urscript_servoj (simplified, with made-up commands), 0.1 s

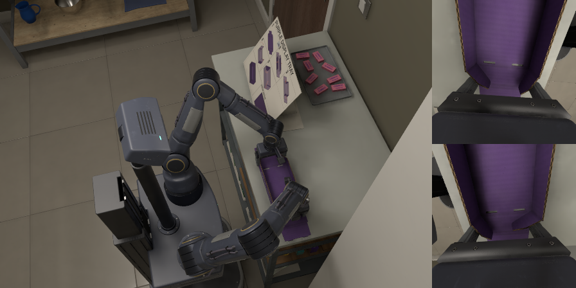R joints -7 34 15 105 -34 55 -47, 433 -103 15, 0 0 -100, 100 0 0, 96. L joints -7 29 5 107 -28 52 -58, 434 154 15, 0 0 -100, -100 -1 0, 98. Torso joints 446. Base. Camera 118 -613 1545, 6 51 -86, 97 -23 -6
right: servoj([-0.1212, 0.5893, 0.2611, 1.8339, -0.5944, 0.9528, -0.8221])
right: rq_move(32)
left: servoj([-0.1265, 0.5128, 0.0897, 1.8658, -0.4960, 0.9010, -1.0160])
left: rq_move(28)
set_torso([0.446])
set_base([0.000, 0.000, 0.0000])

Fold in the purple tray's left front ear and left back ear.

right: servoj([-0.1230, 0.5988, 0.2545, 1.8423, -0.6057, 0.9302, -0.8115])
right: rq_move(22)
left: servoj([-0.1240, 0.5200, 0.0882, 1.8738, -0.5005, 0.8875, -1.0187])
set_torso([0.444])
set_base([0.000, 0.000, -0.0002])
